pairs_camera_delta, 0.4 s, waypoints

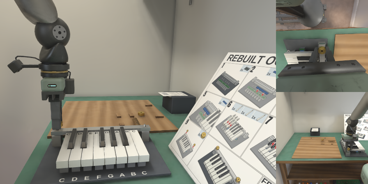R -210 79 516, -4 98 21, -27 -21 94, 24. Base. Camera 262, 4 -98 -21

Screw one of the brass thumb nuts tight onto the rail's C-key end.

position x=-1 y=-3 z=-1 rotation rx=+0.0 ry=+0.0 rz=+0.1 grip=-24
